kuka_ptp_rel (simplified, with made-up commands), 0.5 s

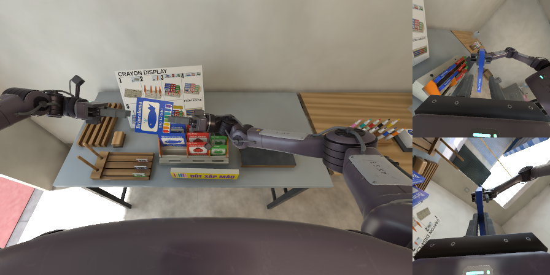R joints 59 24 -102 73 29 45 -63, 502 126 306, -1 98 20, -71 -14 68, 12. L joints 80 71 -103 79 -29 76 83, 498 278 338, 0 -98 -20, -72 -14 68, 35. Torso joints 876. Base. Head 0 57. Camera 126 3 773, 54 0 -84, 0 -100 0

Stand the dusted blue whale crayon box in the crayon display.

R: PTP_REL {A1 0.02, A2 -0.05, A3 -0.02, A4 0.00, A5 -0.03, A6 -0.06, A7 -0.03}
R: GRIP(0.3)
L: PTP_REL {A1 -6.32, A2 -1.37, A3 6.44, A4 4.48, A5 3.49, A6 -6.28, A7 3.91}
L: GRIP(28.2)
